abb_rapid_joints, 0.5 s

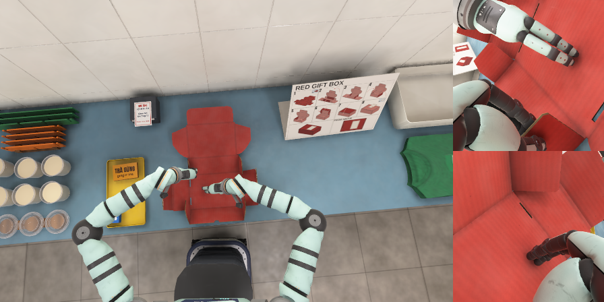R joints 87 47 -79 96 -96 50 134, 513 -12 813, 9 1 -100, -1 100 1, 79, tips 13 -5 104, 18 86 105, 6 88 105. L joints 93 58 -81 95 -98 50 127, 588 99 867, 34 10 -94, -4 99 9, 0, tips 11 -32 104, 17 -44 105, 3 -43 106. Torso joints 167. Base. Camera 429 -63 1990, 21 0 -98, -2 -100 0
T_ROB_R: MoveAbsJ [86.7,47.2,-79.0,95.9,-95.5,50.1,134.3], vmax, fine, tool0;
T_ROB_R: g_MoveTo 78.8;
T_ROB_R: Set_thumb [13.0,-4.6,103.9];
T_ROB_R: Set_index [18.3,85.5,105.0];
T_ROB_R: Set_middle [5.9,88.2,104.7];
T_ROB_L: MoveAbsJ [92.9,58.0,-80.7,95.3,-98.0,50.1,127.2], vmax, fine, tool0;
T_ROB_L: g_MoveTo 0.0;
T_ROB_L: Set_thumb [11.5,-32.4,104.2];
T_ROB_L: Set_index [17.0,-44.0,104.5];
T_ROB_L: Set_middle [3.2,-43.3,106.4];
Set_torso [166.8];
Set_base [0.0,0.0,0.0];

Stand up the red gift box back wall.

T_ROB_R: MoveAbsJ [86.4,46.7,-79.3,95.0,-95.6,50.1,134.0], vmax, fine, tool0;
T_ROB_R: g_MoveTo 63.5;
T_ROB_R: Set_thumb [13.1,-2.0,104.4];
T_ROB_R: Set_index [17.4,85.0,105.5];
T_ROB_R: Set_middle [2.1,84.0,105.7];
T_ROB_L: MoveAbsJ [90.7,61.7,-82.1,107.5,-110.2,45.4,141.7], vmax, fine, tool0;
T_ROB_L: Set_thumb [15.3,-43.4,101.2];
T_ROB_L: Set_index [17.5,-39.7,102.7];
T_ROB_L: Set_middle [3.7,-37.7,103.6];
Set_base [-0.1,-0.1,0.0];
